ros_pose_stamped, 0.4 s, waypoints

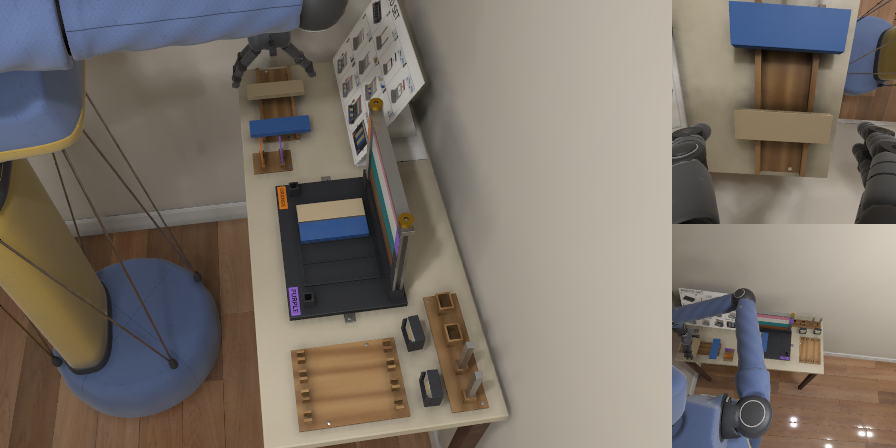R 584 237 934, 0 -1 -100, -100 8 0, 152, tips 0 -104 169, 15 103 171, -15 103 171. Base. Camera 456 -1074 2066, 13 57 -81, 97 -22 0
pose: {position: {x: 0.5842, y: 0.2374, z: 0.9335}, orientation: {x: 0.676, y: -0.737, z: 0.005, w: 0.004}}
gripper: {position: 0.1523}
thumb: {thumb_x: 0.0000, thumb_y: -0.1042, thumb_z: 0.1694}
index: {index_x: 0.0152, index_y: 0.1027, index_z: 0.1708}
middle: {middle_x: -0.0152, middle_y: 0.1025, middle_z: 0.1708}
base: {forward: 0.0000, left: 0.0000, turn_left: 0.000}

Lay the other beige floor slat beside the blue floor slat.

pose: {position: {x: 0.5846, y: 0.2445, z: 0.9146}, orientation: {x: 0.677, y: -0.736, z: 0.002, w: 0.001}}
thumb: {thumb_x: 0.0000, thumb_y: -0.1041, thumb_z: 0.1694}
index: {index_x: 0.0152, index_y: 0.1032, index_z: 0.1710}
middle: {middle_x: -0.0152, middle_y: 0.1031, middle_z: 0.1709}
